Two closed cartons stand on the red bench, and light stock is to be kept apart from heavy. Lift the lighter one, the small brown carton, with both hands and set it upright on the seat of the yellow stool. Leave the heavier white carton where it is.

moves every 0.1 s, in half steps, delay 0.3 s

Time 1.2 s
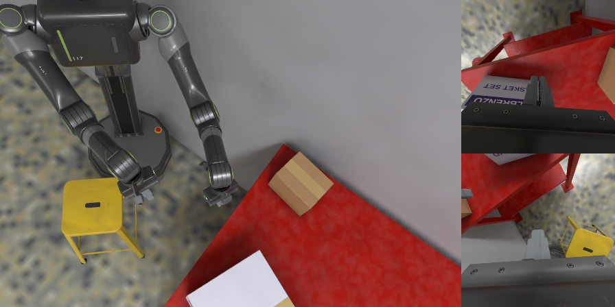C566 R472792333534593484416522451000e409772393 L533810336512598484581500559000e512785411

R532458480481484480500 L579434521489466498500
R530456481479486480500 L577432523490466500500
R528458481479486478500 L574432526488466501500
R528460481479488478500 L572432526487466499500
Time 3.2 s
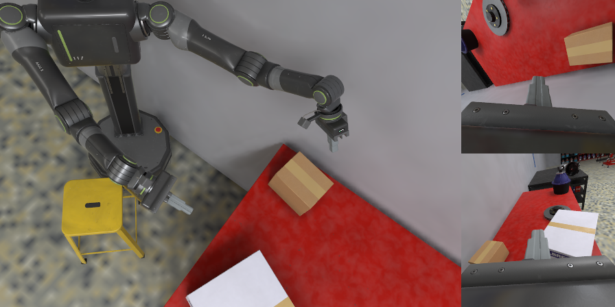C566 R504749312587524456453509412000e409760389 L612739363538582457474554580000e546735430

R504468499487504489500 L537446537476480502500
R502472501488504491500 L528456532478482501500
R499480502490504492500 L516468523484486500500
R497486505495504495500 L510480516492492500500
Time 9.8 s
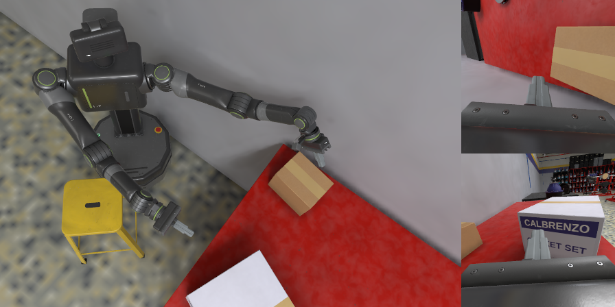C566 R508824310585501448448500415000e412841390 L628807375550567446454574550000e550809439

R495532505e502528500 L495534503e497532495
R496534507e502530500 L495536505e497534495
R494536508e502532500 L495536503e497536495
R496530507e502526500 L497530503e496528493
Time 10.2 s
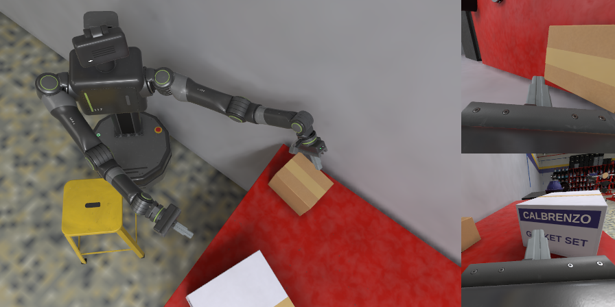C566 R508832309585501448448500415000e412849390 L628815375550567446454574550000e550817439

R495528505e502524500 L495530503e496528493
R495532505e501528498 L495534503e497534495
R495534505e502530500 L495536503e497534495
R495534505e502532500 L495536503e497534495
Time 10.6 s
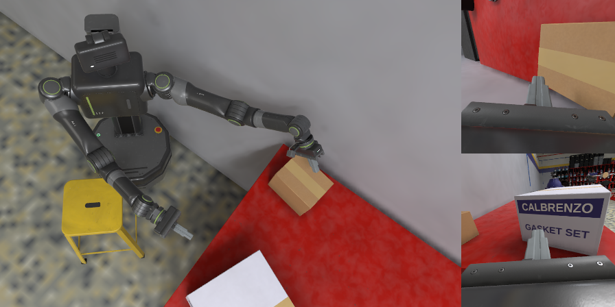C566 R508839310585501448448500415000e412857390 L628823375550567446454574550000e550825439

R494534508e502532500 L495534503e497534495
R494530508e502528500 L495530503e497528495
R495522505e501520498 L495522503e494518491
R495512505e501510498 L497512505e491506490
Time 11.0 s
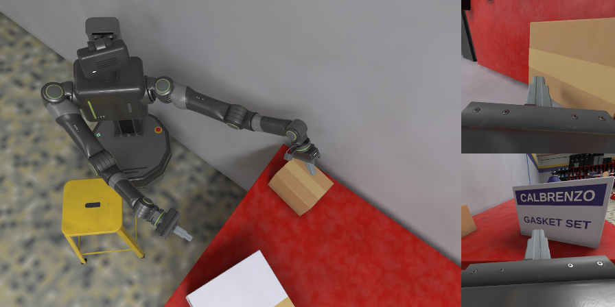C566 R508848309585501448448500415000e412865390 L628831375550567446454574550000e550834439

Re501500498 Le493498489
hold
L495498503
hold
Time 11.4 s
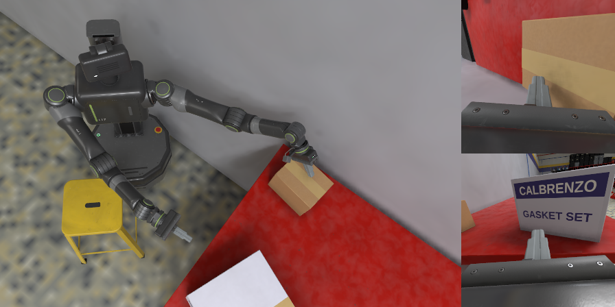C566 R508852309586501448448500414000e412871390 L628836375550567446454574550000e549838438

hold
L495506503
L495512503
L495518503
L495522503498502500500
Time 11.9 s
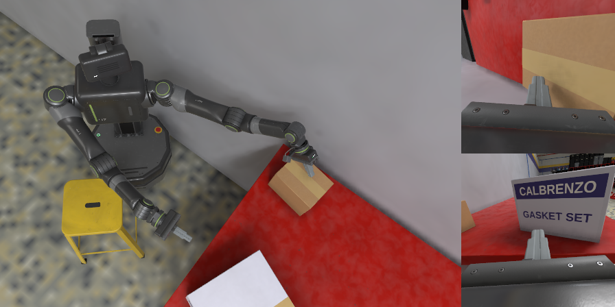C566 R508852310585501448448500415000e412872390 L628835375550567446454574550000e549838438

L495520505
L497514505
L495508503
hold
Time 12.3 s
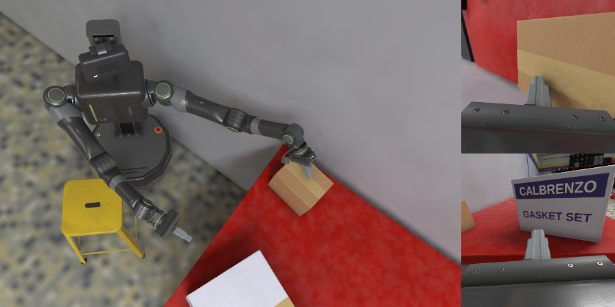C566 R508852310585501448448500415000e412872390 L628839375550567445455574550000e551843440

R497498505
hold
hold
L489510498
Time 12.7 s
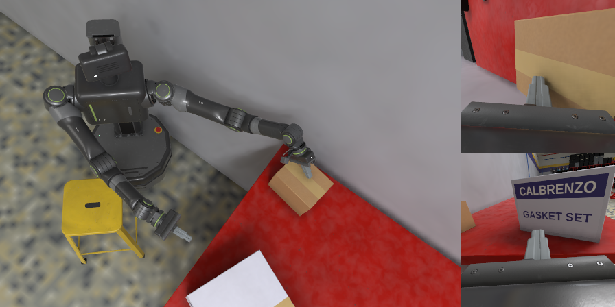C566 R507852310585501448448500415000e412872390 L628841375550566444455575549000e552845441

L482514494
L470516484505502503500
R497500503 L461516474
L448516463503502505500
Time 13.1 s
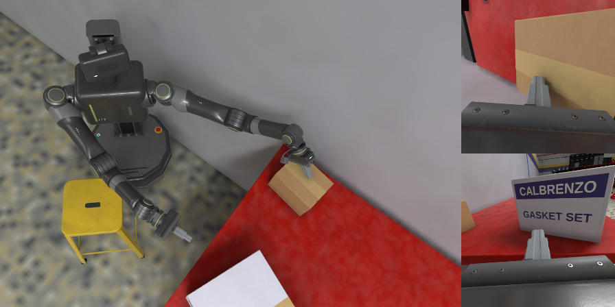C566 R508852310586501448448500414000e412871390 L628841375551566444456575549000e552846442

L442516462505500505500
L440514461505500505500
L437514459505502505500
R497500503 L435514460505502505500
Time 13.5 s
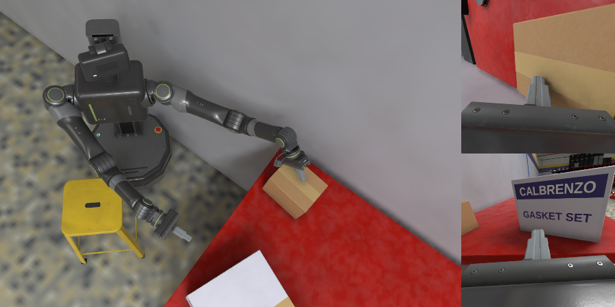C566 R507852310585501448448500415000e412871390 L619841370550567445455574550000e551850440

L433514460503502505500
L431514459503502505500
R497500503 L431516459505502505500
L429514459
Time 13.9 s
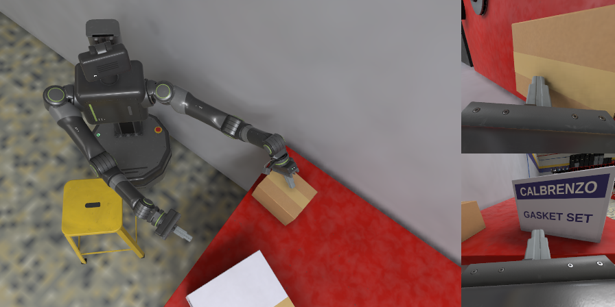C566 R508852310586501448448500414000e412871390 L607841363549569446454573551000e549854435

R497498503 L427514459506504507500
L422516455
R494500499 L424516456
R499500502 L432516464505500505500
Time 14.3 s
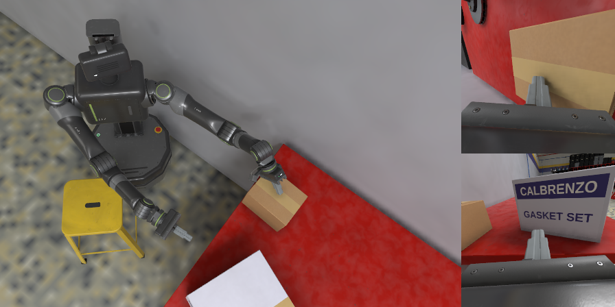C566 R508852310585501448448500414000e412871390 L594841356549570447454572552000e545857428

L437516469
R504496507 L439514469505502505500
L437514465505502505500
R492500500 L430514457505502505500
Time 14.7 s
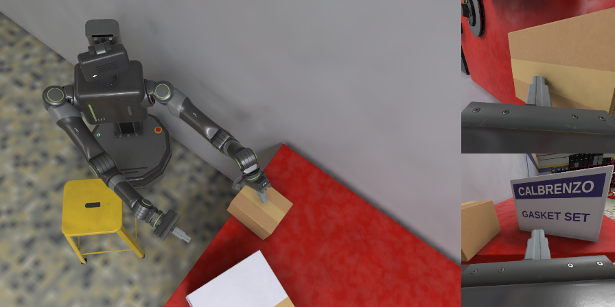C566 R506852309585501448448500415000e411871390 L577841346546572448453570554000e538858419

L427514451505504505500
R494500501 L431514450505504505500
L438516453505502505500
L446516455503502505500
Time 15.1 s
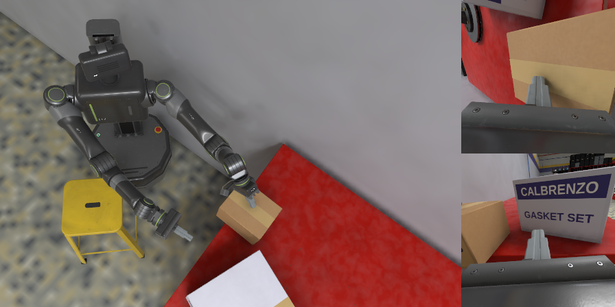C566 R508852310586501448448500414000e412871390 L565841340546573449451568555000e530859411

L458514459503502505500
L472514469
R497500503 L484514483
L489514490
